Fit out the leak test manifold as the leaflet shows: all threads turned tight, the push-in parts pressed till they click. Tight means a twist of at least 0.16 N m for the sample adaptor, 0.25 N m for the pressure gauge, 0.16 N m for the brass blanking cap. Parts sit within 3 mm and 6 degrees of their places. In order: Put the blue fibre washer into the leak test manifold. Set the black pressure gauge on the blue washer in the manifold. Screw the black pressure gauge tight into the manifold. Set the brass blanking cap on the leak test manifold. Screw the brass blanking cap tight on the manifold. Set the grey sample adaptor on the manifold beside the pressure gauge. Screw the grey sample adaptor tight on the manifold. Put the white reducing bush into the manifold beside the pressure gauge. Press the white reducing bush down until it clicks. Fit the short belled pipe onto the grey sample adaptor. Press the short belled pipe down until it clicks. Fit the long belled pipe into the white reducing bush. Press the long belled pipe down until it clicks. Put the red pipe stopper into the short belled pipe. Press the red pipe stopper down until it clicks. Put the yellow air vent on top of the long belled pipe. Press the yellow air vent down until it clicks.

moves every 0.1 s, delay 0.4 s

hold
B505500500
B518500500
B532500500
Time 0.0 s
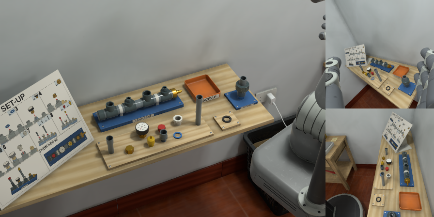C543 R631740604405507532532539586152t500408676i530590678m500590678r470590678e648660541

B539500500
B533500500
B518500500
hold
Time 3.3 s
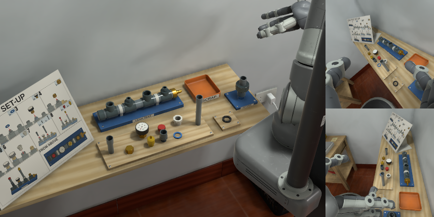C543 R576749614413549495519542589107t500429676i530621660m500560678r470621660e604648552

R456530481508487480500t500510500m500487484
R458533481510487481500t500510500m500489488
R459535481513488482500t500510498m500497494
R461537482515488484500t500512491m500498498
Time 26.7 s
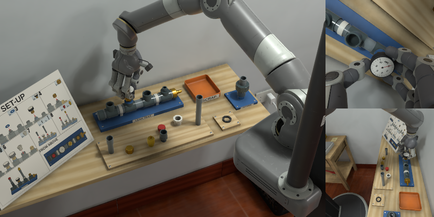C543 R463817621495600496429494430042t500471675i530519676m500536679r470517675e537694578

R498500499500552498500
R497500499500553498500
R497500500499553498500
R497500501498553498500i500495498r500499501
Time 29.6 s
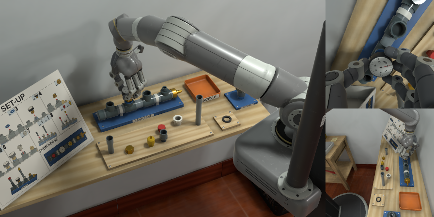C543 R462817620500600500579500438044t500467677i530517676m500535678r470516676e507703544

R501499499500449500500t500490500i500517502m500506500r500521502
R501499500500446500500t500495500i500514502m500501500r500515502
R500500500500445500500t500499500i500507501m500496500
R499500500499445500500t500501500
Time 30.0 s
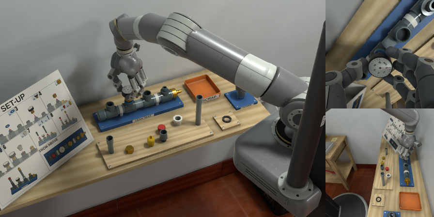C543 R462817620500600500598500479055t500462676i530525676m500540678r470524676e510700547

R500500500500446500500
R501500500500446500500t500501500
R500500500500445500500t500501500
R499499501500445500500
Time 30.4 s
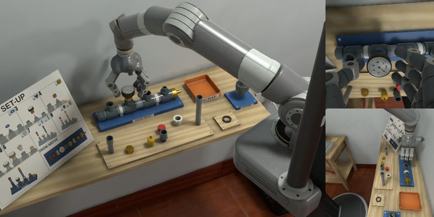C543 R463817620500600500587500550061t500457676i530538678m500541678r470539678e515697553

R500500500500446500500
R501500499499446500500
R501500500500446499500
R500499501500446500500
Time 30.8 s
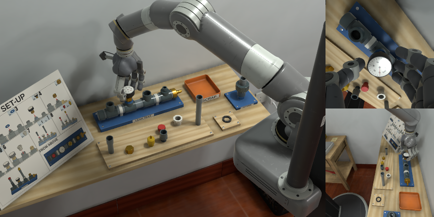C543 R462817620500600500510500600059t500458676i530539678m500540678r470539678e519695559

R500500500500445500500
R500500500500445500500
R500500500500446500500
R500500500500446500500
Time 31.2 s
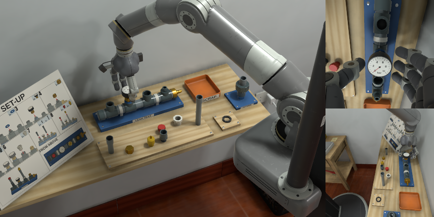C543 R462817620500600500433500574058t500458676i530539678m500540678r470539678e524694565

R500500500500446500500
R501500500500447499500
R501500500500448499500
R500500500499448500500
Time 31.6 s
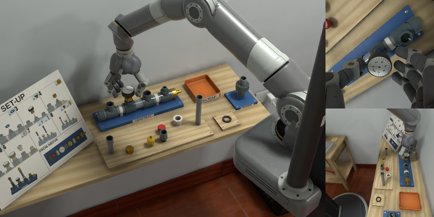C543 R462817620500600501400500510058t500458676i530539678m500540678r470539678e529694570

R500500500499448500500
R500500500500455500500
R500500500500464500500
R500500500500479500500
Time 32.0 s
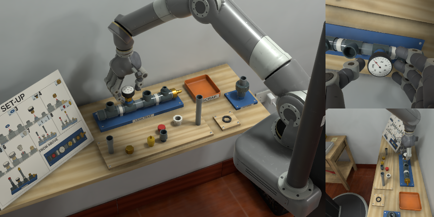C543 R462817620500600501425501434058t500458676i530539678m500540678r470539678e533695575

R500500500500493500500
R500500499500499500500
hold
R500499500t500503500i500497500m500498500r500497500
